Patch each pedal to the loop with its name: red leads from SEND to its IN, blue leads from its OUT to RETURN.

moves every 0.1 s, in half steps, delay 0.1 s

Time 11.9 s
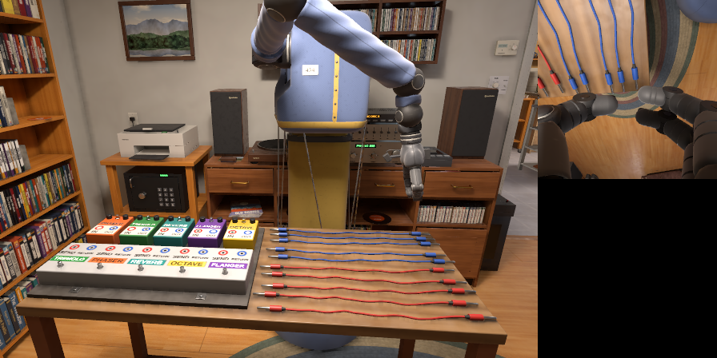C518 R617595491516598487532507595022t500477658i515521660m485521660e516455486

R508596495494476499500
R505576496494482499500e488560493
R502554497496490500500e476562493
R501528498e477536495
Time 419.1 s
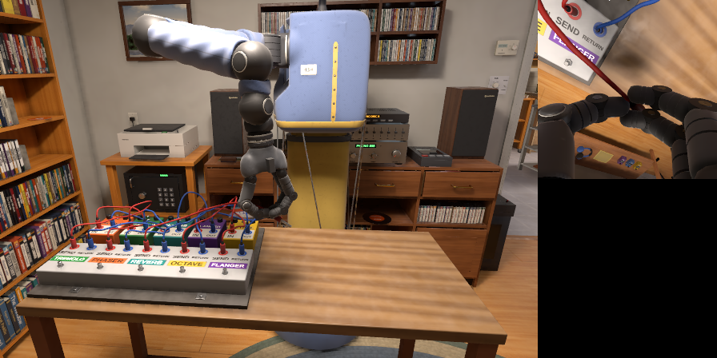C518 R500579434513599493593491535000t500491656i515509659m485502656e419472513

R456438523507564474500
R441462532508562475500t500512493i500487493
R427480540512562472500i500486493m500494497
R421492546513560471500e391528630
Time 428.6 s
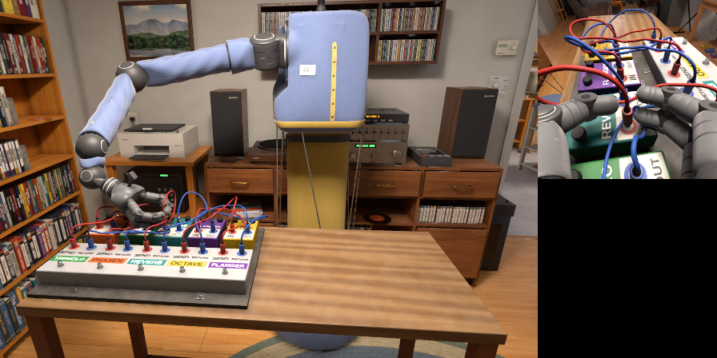C518 R420603483587543477473505404019t500478658i515520660m485521661e368501597

hold
hold
hold
Rt500505500i500495500m500494499
hold
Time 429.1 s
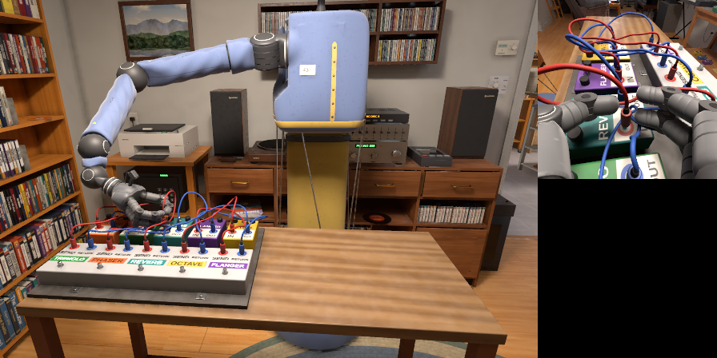C518 R420603482587542475472500404019t500478658i515520660m485520660e367502600

Ri500495500m500495500
Rt500503500i500495500m500495500
Rt500503500i500495500m500501500
Rt500503500i500495500m500501500
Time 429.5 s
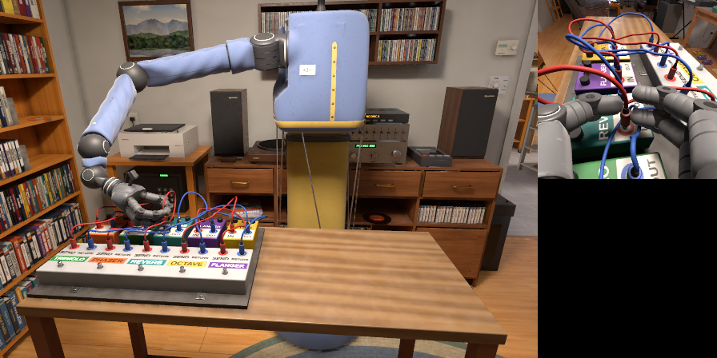C518 R420602482587542475472500404008t500483659i515514660m485514660e367502600

R504504498t500499500i500495500
Ri500495500
Ri500495500
Ri500495500
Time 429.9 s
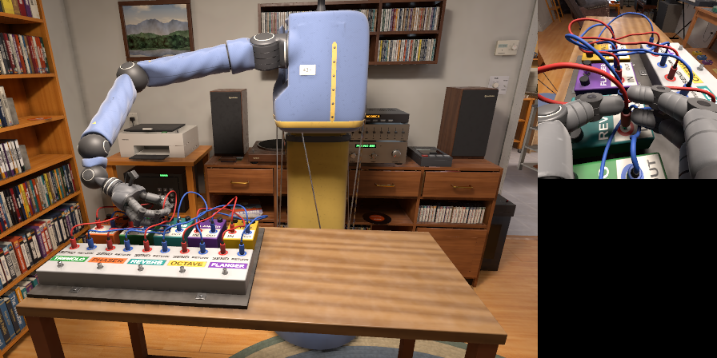C518 R420603482587542475472500404005t500484659i515508660m485515660e367502600

Rt500504498i500498498m500497498
Rt500512493i500493495m500490495
Rt500519489i500488491m500485492
Rt500519488i500486491m500484491
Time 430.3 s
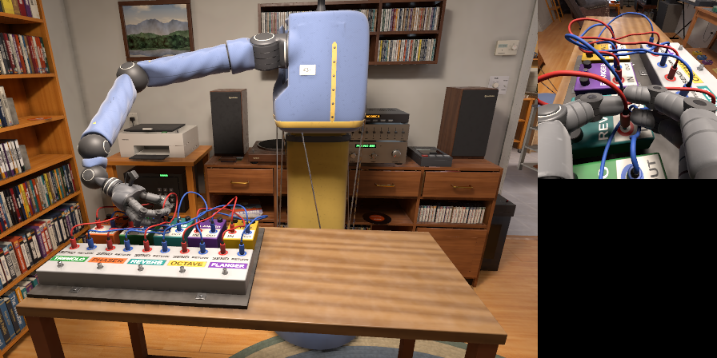C518 R420603482587542475472500404001t500486657i515504659m485514659e367502600

Ri500488493
R501504498500500500500m500483492
R503506499t500516490i500490494
R503508499m500482492
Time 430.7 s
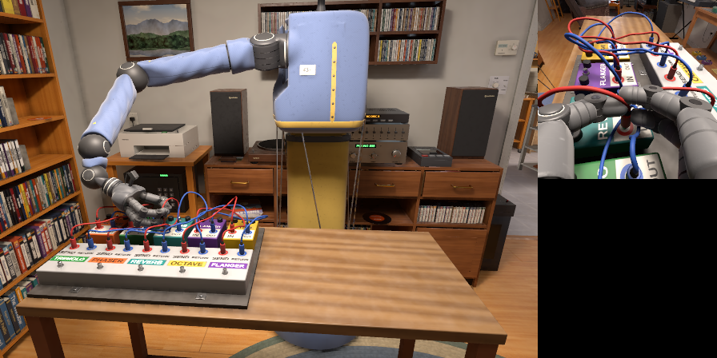C518 R420603482587542474472500404000t500489656i515500656m485514659e367502600

R503514502e497494505
R505520503i500490494e499498506
R504526505
R504534505
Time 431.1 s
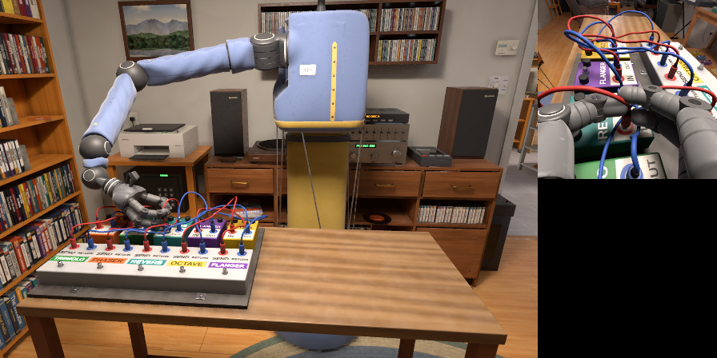C518 R420604482587542474472499404000t500490656i515499657m485515659e367501599

R505536503
R506534501
R506532501
hold
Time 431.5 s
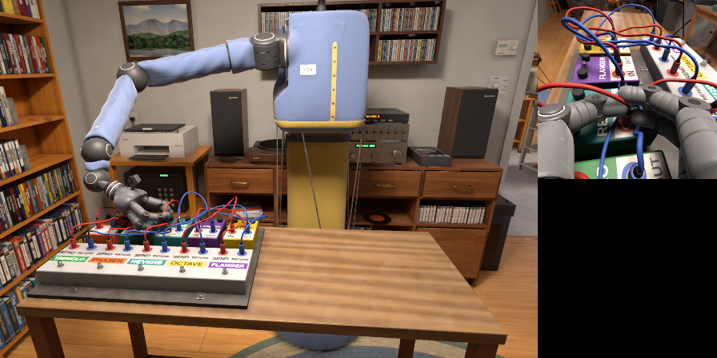C518 R421607483586543473472498404000t500490656i515498656m485515659e368502599

hold
hold
R505528503
R507530504
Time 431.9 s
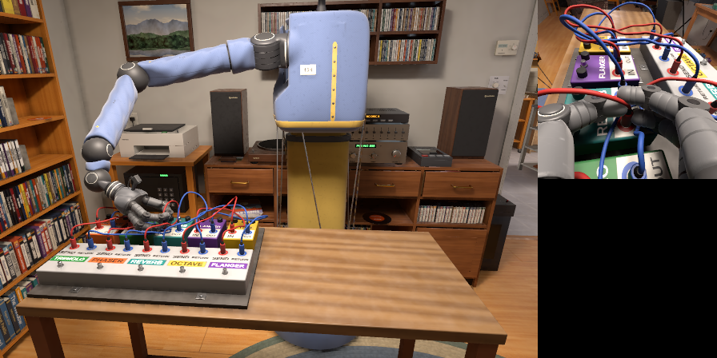C518 R421607483586544473471498404000t500490656i515498656m485515659e368502599

hold
hold
R506530506
hold
R506532506
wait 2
R506526506t500514492i500495496m500483493
R506520506t500503498i500506501m500492497
R506516506t500491502i500518503m500502500
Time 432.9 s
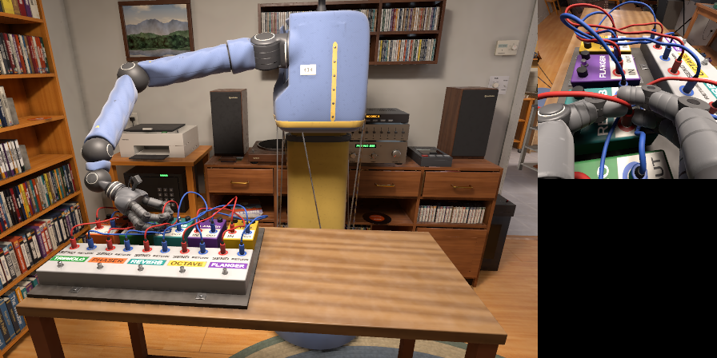C518 R421607483586544474472498404000t500490655i515498656m485516659e368502599

R506510506t500486504i500519504m500505501
R500504504t500485504i500523504m500505501
R491496504t500493501i500518502
R481492505i500507501m500501501
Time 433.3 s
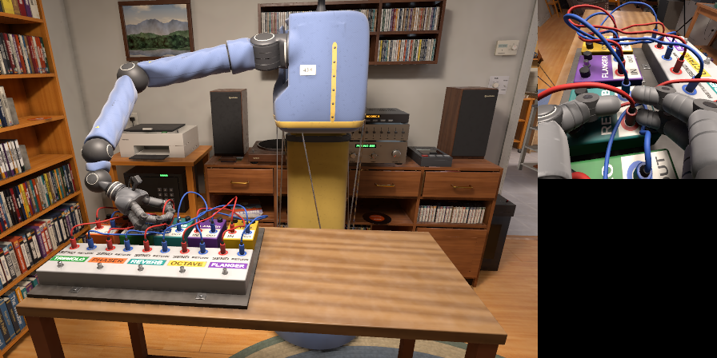C518 R421607484586544474472499404019t500478659i515517659m485522660e367503600

R471488506t500501500i500499500
R465484507
R462480505
R460474504m500499500
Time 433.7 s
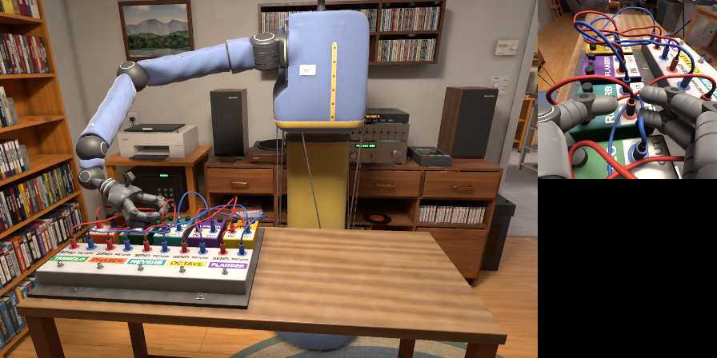C518 R415604486587542474472500404024t500477659i515523660m485523661e367501602

R463470503
R468472502m500499499
R472478500
R484490500
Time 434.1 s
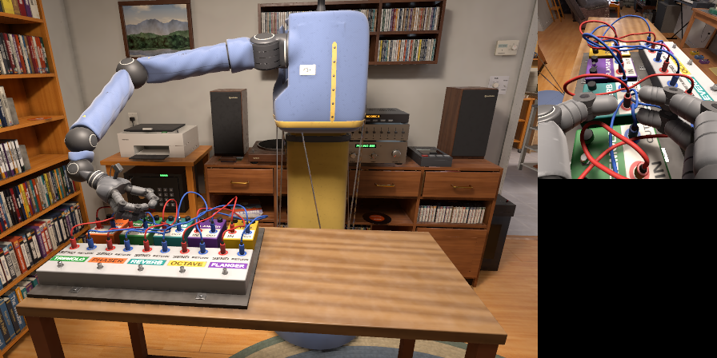C518 R406598487587542474472500404023t500477659i515522660m485523661e366498603

hold
hold
hold
R504486498501500503500t500495499i500504500m500504500
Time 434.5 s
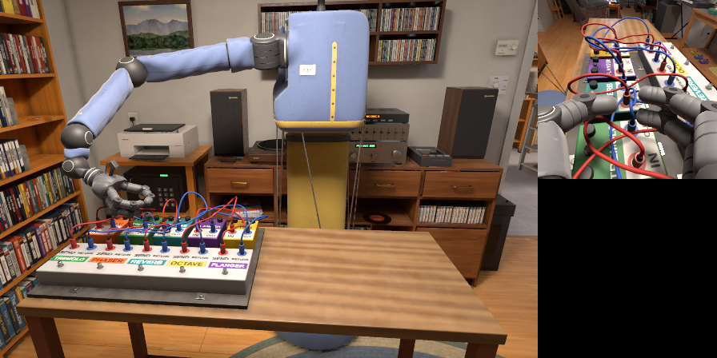C518 R404596487587542474472500404022t500477659i515522660m485522660e366497603

R502466497501500505500t500491499i500509500m500509500
R501440498502500508500t500492500e491462530
R503418499504500512500m500505500
R503396507505500515500
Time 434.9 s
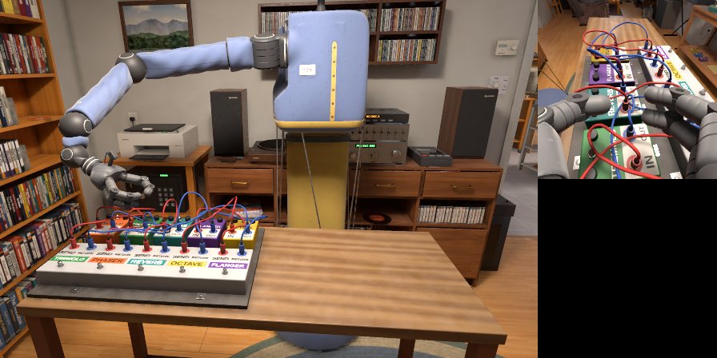C518 R404586487585546474471500404038t500469658i515529660m485530660e365493606

R506390520506498518500
R509398547506498518500
R511416574507498519500
R512434596507498519500
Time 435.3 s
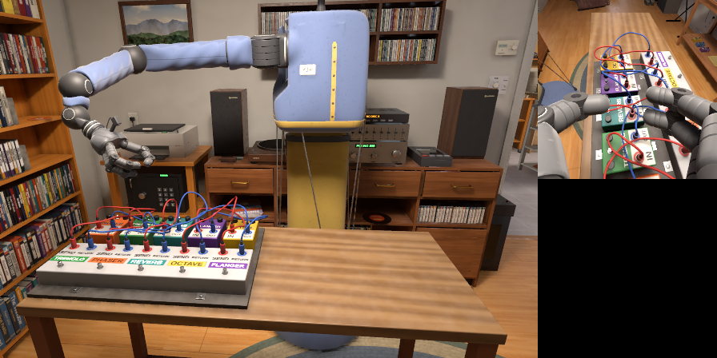C518 R405564495578558476471500404040t500468659i515531660m485530660e363484617

R514450604507498516500
R513460599506498513500
R512466584504498512500
R509476562504498509500e508502575
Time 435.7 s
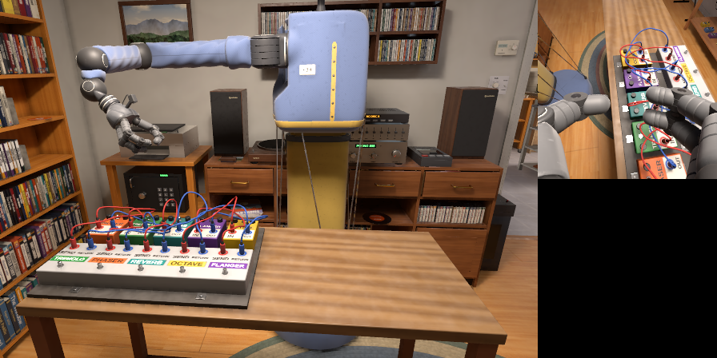C518 R407554514571567478470500404040t500468659i515531660m485530660e364480639

R508484540504498505500e507504554
R505494519
R504500505502498501500
hold
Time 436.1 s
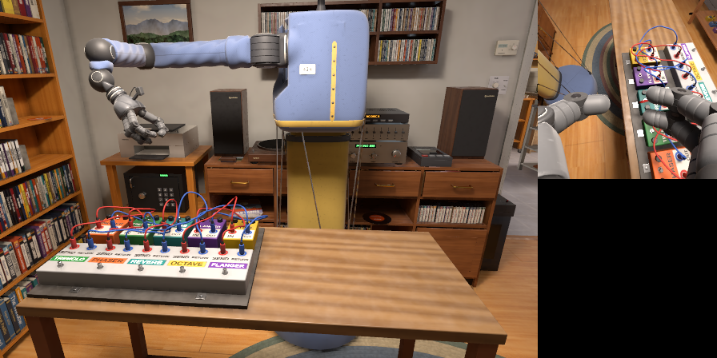C518 R408550524568570479471500404040t500468659i515531660m485530660e365479648

R502502497
hold
hold
hold
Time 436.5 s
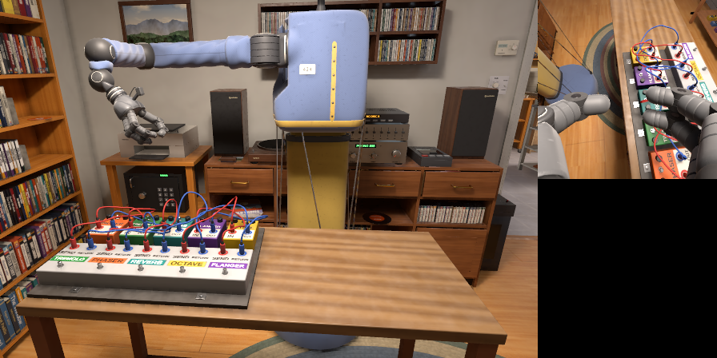C518 R408550524568570480471500404040t500468659i515531660m485530660e365479648

hold
hold
hold
hold
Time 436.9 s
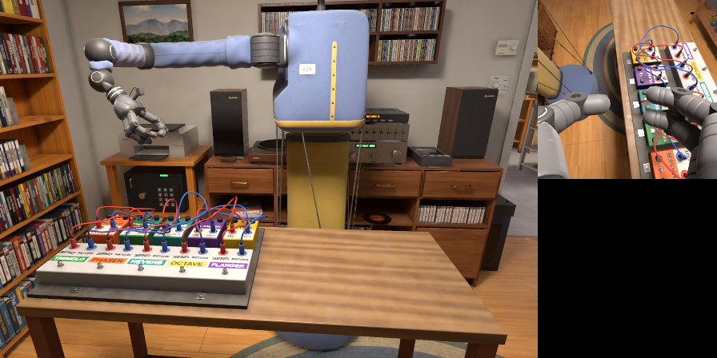C518 R408550524568570480471500404040t500468659i515531660m485530660e365479648

hold
hold
hold
hold
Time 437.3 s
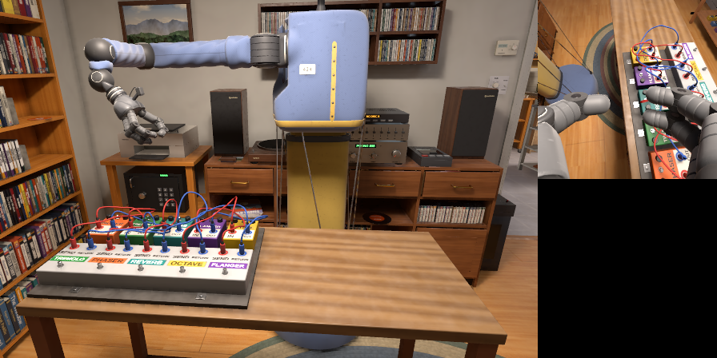C518 R408550524568570480471500404040t500468659i515531660m485530660e365479648

done
